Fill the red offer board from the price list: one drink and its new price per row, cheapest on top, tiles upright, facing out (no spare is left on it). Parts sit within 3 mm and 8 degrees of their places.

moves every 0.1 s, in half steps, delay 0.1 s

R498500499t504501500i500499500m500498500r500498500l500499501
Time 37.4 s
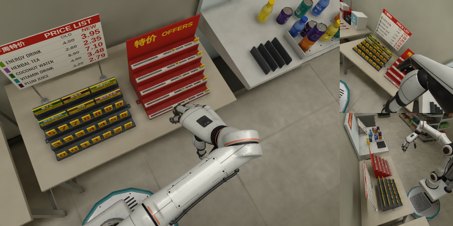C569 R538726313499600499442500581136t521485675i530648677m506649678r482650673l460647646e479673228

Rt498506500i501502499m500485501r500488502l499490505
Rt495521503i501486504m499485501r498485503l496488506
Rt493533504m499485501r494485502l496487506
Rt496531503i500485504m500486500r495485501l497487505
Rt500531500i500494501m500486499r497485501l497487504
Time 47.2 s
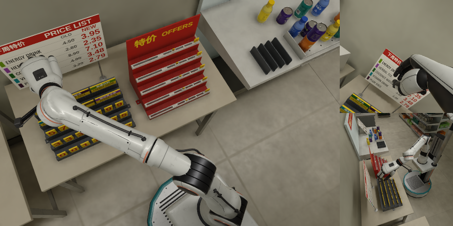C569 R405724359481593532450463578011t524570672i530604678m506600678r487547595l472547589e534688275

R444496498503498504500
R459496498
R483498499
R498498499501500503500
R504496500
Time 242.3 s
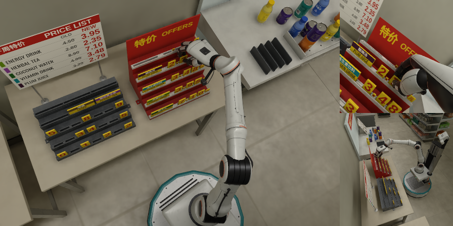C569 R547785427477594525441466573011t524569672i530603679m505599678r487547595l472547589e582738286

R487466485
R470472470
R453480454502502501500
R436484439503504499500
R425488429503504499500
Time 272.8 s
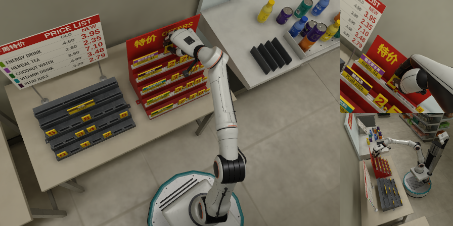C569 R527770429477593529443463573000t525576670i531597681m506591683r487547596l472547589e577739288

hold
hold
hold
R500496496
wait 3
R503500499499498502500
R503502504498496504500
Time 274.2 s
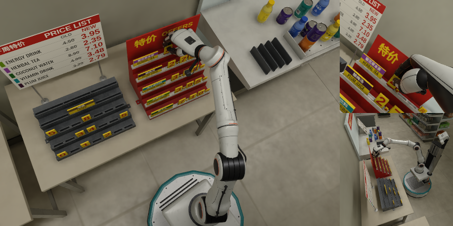C569 R527772430474593527442462572000t525576670i531597681m506591683r487547596l472547589e578739290

R501510498504500502500
R502510496505500503500
R502508496505500503500
R502508496505500503500
R501508498
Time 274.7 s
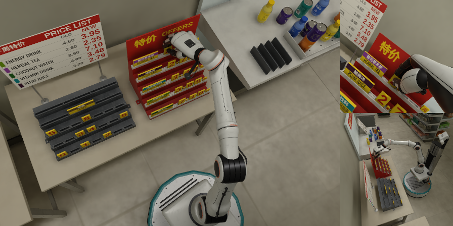C569 R527775430472591530442459571000t525576670i531597681m506591683r487547596l472547589e578739288

hold
hold
Rt498490502i500503500m500506500
Rt497485503i500505500m500509500
Rt497485503i500505500m500509500
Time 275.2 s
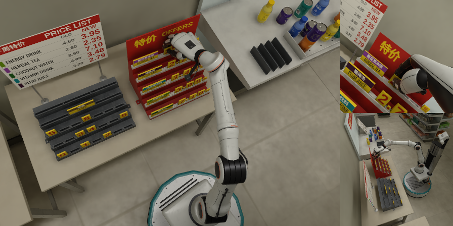C569 R527776430472591531443458570003t524572671i531599681m506594683r487547596l472547589e578738287

Rt499494501i500503499m500504499
Rt501504499i500504499m500502498
Rt502507499i500504499
Rt501506499i499503499m500501498
Rm500500498
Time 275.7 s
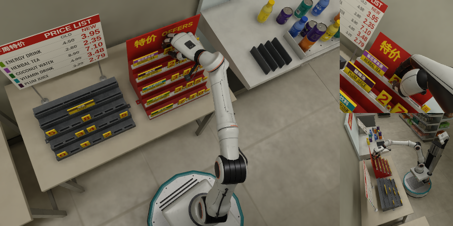C569 R527776430472591531442458570015t524567672i531606680m506601681r487547596l472547589e578738287

Rt500502500i500499499m500500498
Ri500498499
Rm500500499
hold
R502494496
R502478496
R500462496
R497460492
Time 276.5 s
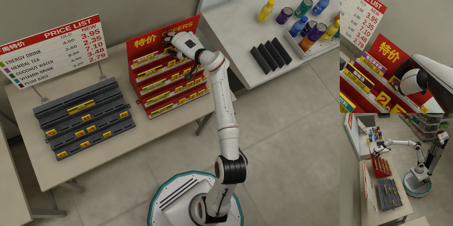C569 R527773430472591531443458570011t524570672i530604679m506600678r487547596l472547589e578738287

R489464486
R474472470502502501500
R460478453
R446486437500502500500
R434492425
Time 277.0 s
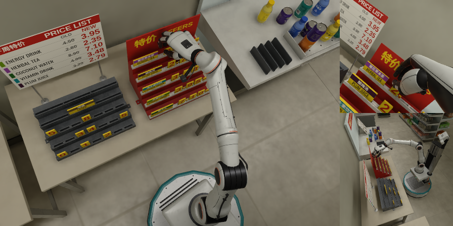C569 R520766422472590532444457571011t524570672i530604679m506600678r487547596l472547589e577737282

R428502422499502497500
R425508420
R424512422498502499500
R424516422
R423522424500502500500
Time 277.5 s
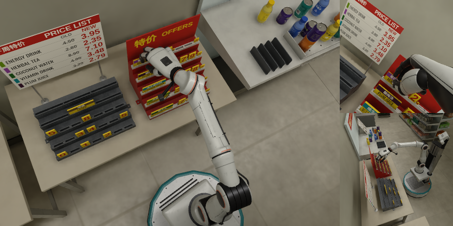C569 R500768402474591532445458572011t524570672i530604679m506600678r487547596l472547589e577733265

R421526423498504499500
R422528426
R421530428498502499500
R423532429498502499500
R423534429498502499500
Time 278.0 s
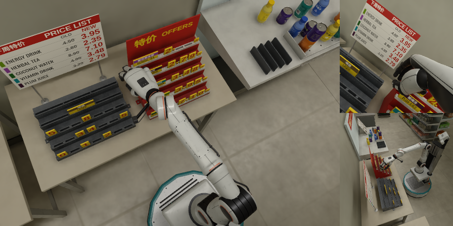C569 R479776381476591533447459574011t524570672i530604679m506600678r487547596l472547589e580732257

R423538429498502499500
R423540429499504502500
R424542431
R424542431498502499500
R426544432
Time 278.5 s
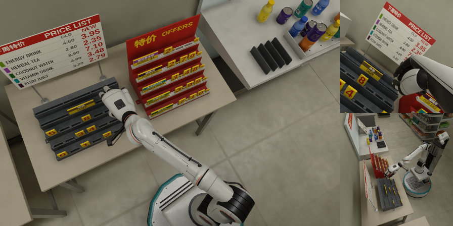C569 R458786362477591534449459576011t524570672i530604679m506600678r487547596l472547589e578732257

R426544432498502499500
R427548435
R430550438
R431554439497500501500
R437556442
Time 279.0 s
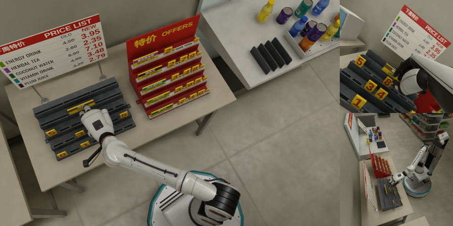C569 R437800344479592534450460577011t524570672i530604679m506600678r487547596l472547589e568734261

R447554453500500500500
R458554463500500500500
R480548482
R496544494
R503532499
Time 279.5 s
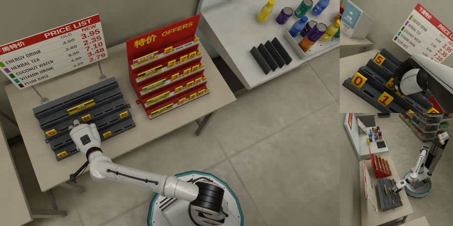C569 R426814335480592534451461578011t524570672i530604679m506600678r487547596l472547589e556736263

R503518499
R504508500
hold
R502498501
hold
hold
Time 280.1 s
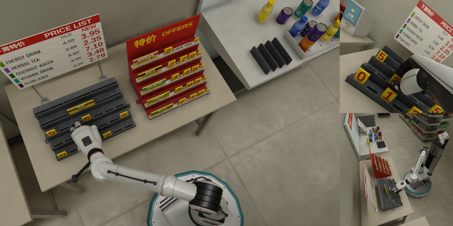C569 R426819334479592533450461577011t524570672i530604679m506600678r487547596l472547589e554737263

hold
R504498502
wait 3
Rt502508496i501494501m499493502
hold
Ri501494501m500493502
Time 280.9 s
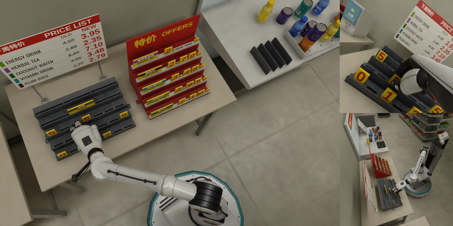C569 R426819335479592533450461577004t525574670i530601679m505597679r487547596l472547589e554737263

Rt501503498i500494500m501492500
Rt501505497i500494500m501492500
Rt501507496i500494500m501491499
R503498499t501509494i500494500m500491498
Rt501512493i500494500
Rt501514493i500493500
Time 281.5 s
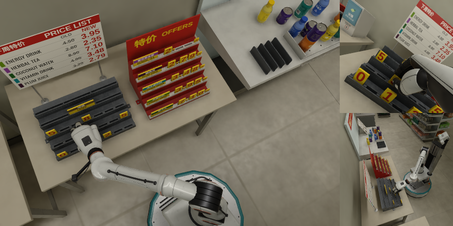C569 R426818335479592534450461577000t526575668i531596681m505592682r487547596l472547589e554737263

hold
hold
hold
R504480500t500502499
R504460502t501503498
R502438505
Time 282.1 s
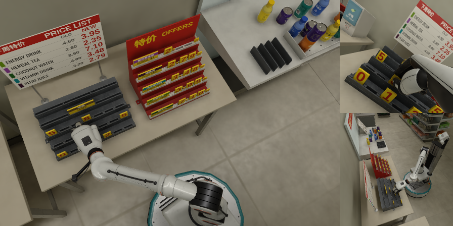C569 R427817335479592533450461577000t526575669i532596682m505592682r487547596l472547589e555737263

R499432511t500507497
R505424522t499510496m500495498
R516426532t499513495
R533428542
R548430549499498502500
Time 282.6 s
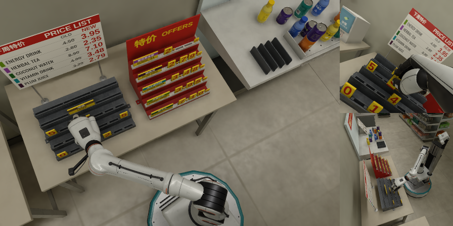C569 R427800339480592533450461578000t526575669i532596682m505590682r487547596l472547589e559736263

R563436554
R572440558500498500500t500503497
R581448562t499503496
R586452562502498501500
R585460560t499507495
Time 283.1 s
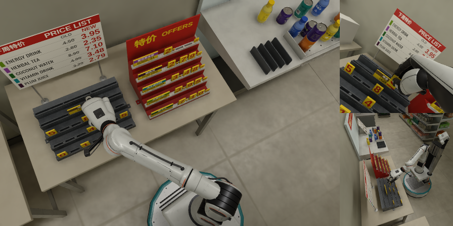C569 R444784355479592532449462577000t526574669i531595682m505590681r487547596l472547589e570733261

R588464561500498500500t499511494
R588470561t499514494
R590470562501500498500
R590472562501498498500
R590474562t500503499
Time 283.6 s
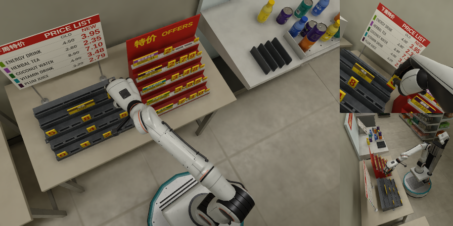C569 R467775371478592531447462576000t526575668i531596682m505590681r487547596l472547589e578732258

R592478563t501505498
R595480562501498498500t501506498
R594482564t500509497
R589482564500498500500t499511496
R589484564498498499500t498512495
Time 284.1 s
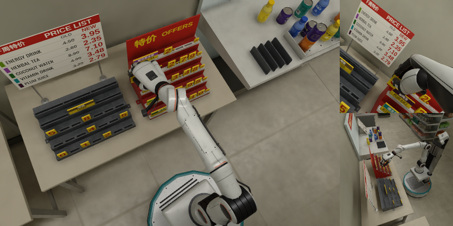C569 R492769389477592531445462575000t526574670i532596682m505590681r487547596l472547589e580732257

R587484563
R588486568501500498500
R589486570501498498500
R584488570
R585490573
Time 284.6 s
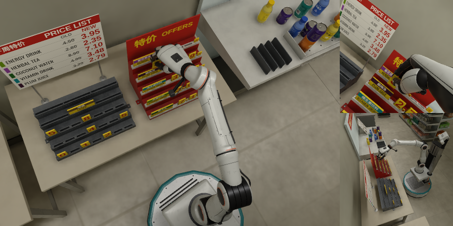C569 R516765407477593529443463574000t526576670i532597682m505591682r487547596l472547589e578733268

R579492572501500498500
R574494572
R563498569500500500500
R555502566
R538508555
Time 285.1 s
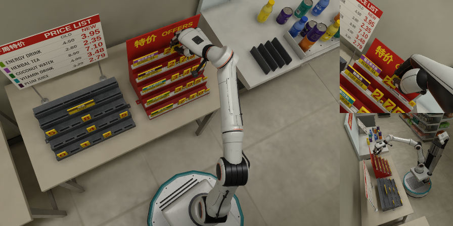C569 R536763427477593528442464573000t526576670i532597682m505591682r487547596l472547589e579738287

R526512543
R513516524
R504518506
R499516497
R500512496
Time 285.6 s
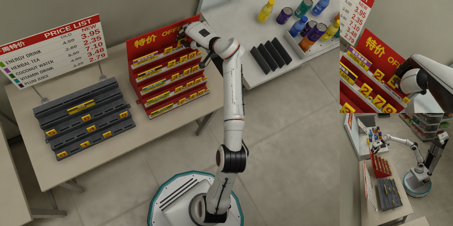C569 R543767437477593528443464573000t526576670i532597682m505591682r487547596l472547589e581743297

R500506496502498501500
R501502498
hold
hold
hold
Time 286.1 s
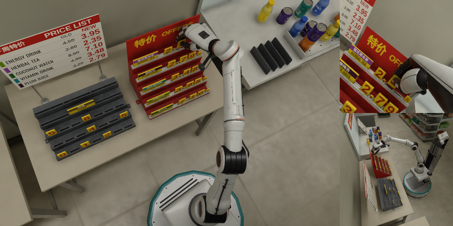C569 R543770437476593528442463573000t526576670i532597682m505591682r487547596l472547589e581743296

hold
hold
R498498495
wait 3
R499498497498500499500
R498500499
R496504503498500499500
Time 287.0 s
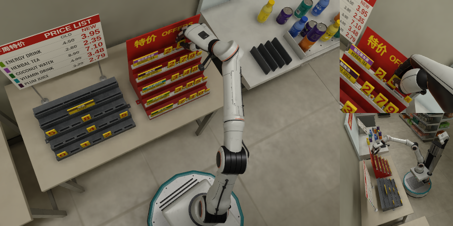C569 R542770437476593528442463573000t526576670i532597682m505591682r487547596l472547589e581742296

R496506503
R498508499
R500510496
R502510496
R501508498501500503500
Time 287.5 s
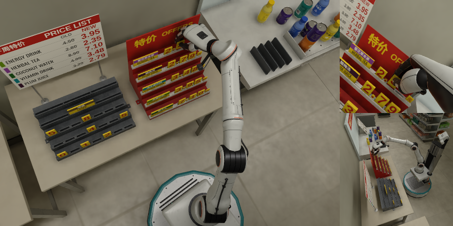C569 R542772437477593527442464573000t526576670i532597682m505591682r487547596l472547589e581743297

R501508498503500504500
R502510496505500503500
R502510496505500503500
R502508496505500503500
hold
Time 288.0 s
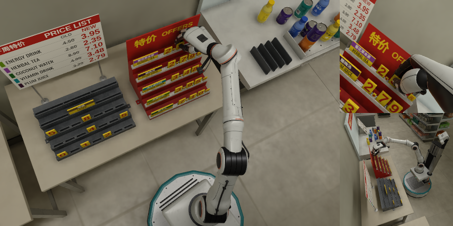C569 R542775438475592530443461572000t526576670i532597682m505591682r487547596l472547589e581742295

R499502497
hold
hold
Rt498489503i497507499m500508500
Rt496483505i496507500
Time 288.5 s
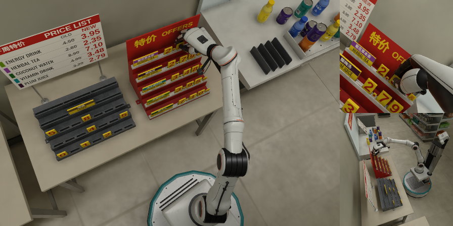C569 R542776437474591531443459571000t526576670i531598682m505592682r487547596l472547589e581741294

Rt496481505i496507499m500508500
R501496498t499493502i499506499m500504499
Rt501505499i502506499m501502498
Rt502509498m501501498
Rt502508498i502501499m501500498
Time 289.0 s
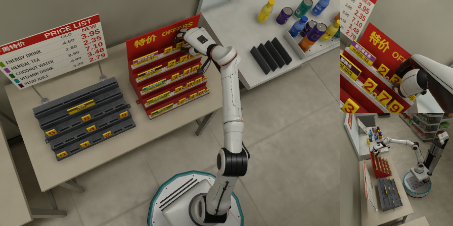C569 R542776438474591531443459571020t523563673i529609681m505601680r487547596l472547589e581741294

hold
Ri500498499m500500499
Ri500496499m500500499
Ri500496499
Ri500497499
R499494497
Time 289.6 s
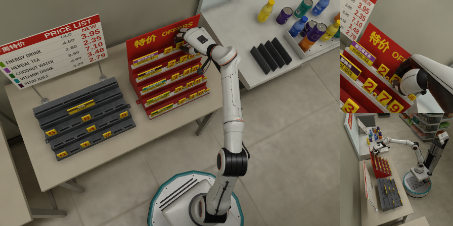C569 R542776438474591531443460572012t524569672i530605679m506601678r487547596l472547589e581741294

R499478497
R500462496
R498458490
R491464482500502500500
R477470465
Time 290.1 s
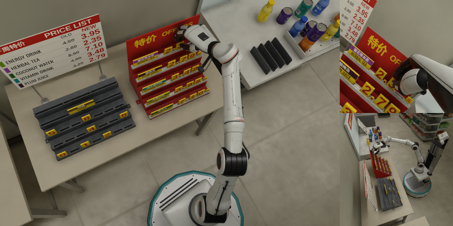C569 R541770437474591531443460572012t524569672i530604678m506601678r487547596l472547589e581741294

R463478447
R449488430501502498500
R439500418
R434510414500502500500
R433520413498504499500
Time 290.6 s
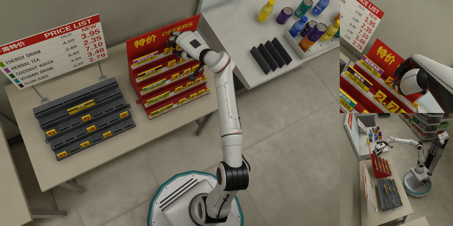C569 R530766422475591532444459572012t524569672i530604678m506601678r487547596l472547589e579736279

R432528415
R434534418498502499500
R434540420498502499500
R434542420498502499500
R436546424498504499500
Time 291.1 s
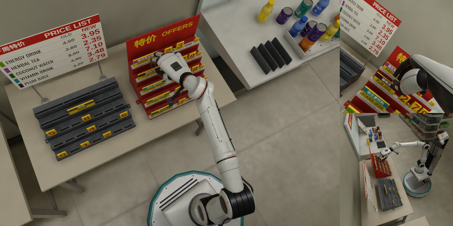C569 R512774400477592533447460574012t524569672i530604678m506601678r487547596l472547589e580732258

R436550426
R436552428497502501500
R439552432497502501500
R444552436
R448550442498502499500
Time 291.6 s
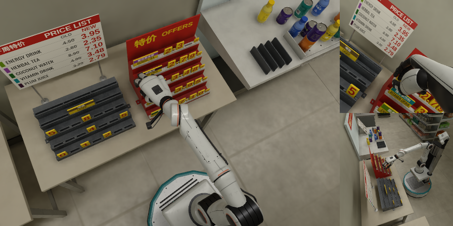C569 R495788380478592533449460576012t524569672i530604678m506601678r487547596l472547589e585733249

R453548449
R454550452
R457552455
R457558455497500501500
R461562462
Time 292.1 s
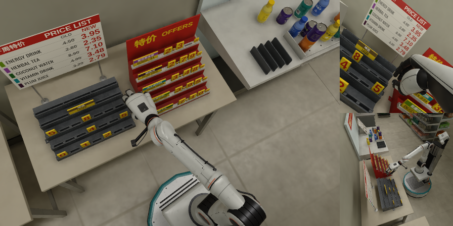C569 R482802366479592534450461577012t524569672i530604678m506601678r487547596l472547589e587733249

R473560474
R488552488
R499538497499500502500
R502526501
R503514499
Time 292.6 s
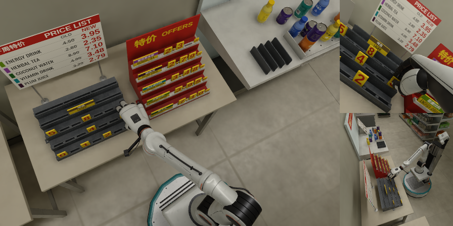C569 R476816360479592533450461577012t524569672i530604678m506601678r487547596l472547589e583732253

hold
hold
hold
R502500501
Rt501505497i500498500m500498500
Rt502508496i501494501m499493502
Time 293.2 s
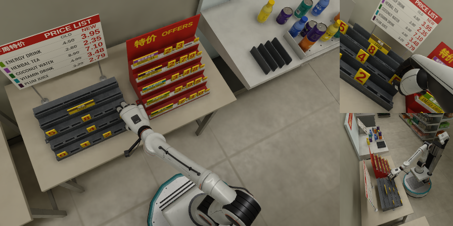C569 R476818360479592533450461577012t524569672i530604678m506601678r487547596l472547589e583732254

Ri501494501
Ri501494501m500493501
Rt500503498i500494500m500493501
Rt500505497i500494500m501493501
Rt500508496i500494500m501493500
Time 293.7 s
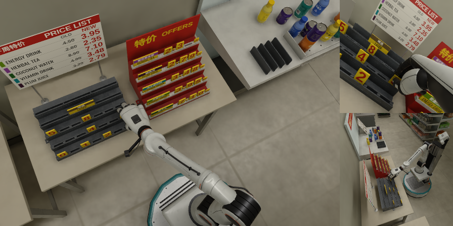C569 R476818360479592533450461577000t526575669i531597680m505594681r487547596l472547589e583732254

Rt500510495i500494500m501491498
Rt501512494i500494500
Rt501514493
hold
hold
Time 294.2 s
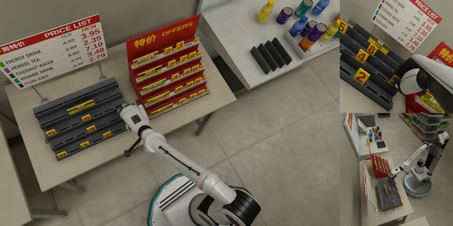C569 R476818360479592533450461577000t526576668i532597681m505593682r487547596l472547589e583732254

R501480498
R502458496
R506446501
R514448507t500501499
R529446518t499501498
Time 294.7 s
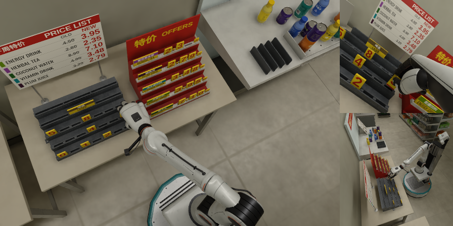C569 R477810361479592533450461577000t526577668i532597681m506592682r487547596l472547589e585733252

R543444527m500494498
R553446534500498500500t498505497
R556454537t498509497
R558458541t497512496
R563460540499498497500
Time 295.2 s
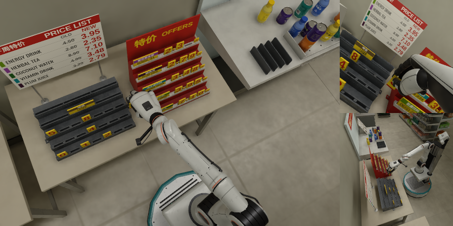C569 R489796369478592532450461577000t526574669i531596681m505590682r487547596l472547589e588733246

R563460540
R568460548500498500500t501503497
R577460556500498500500
R582460561501498498500t501503496
R582462561501498498500t500506495
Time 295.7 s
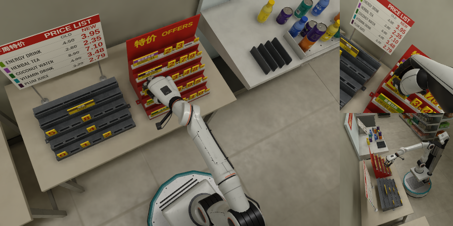C569 R507786382478593531448462576000t526574669i531596681m505590682r487547596l472547589e586733245

R584462566501496498500t499509495
R584464570t499512495
R581468571500498500500
R577470571500498500500
R575470575501498498500t500504499
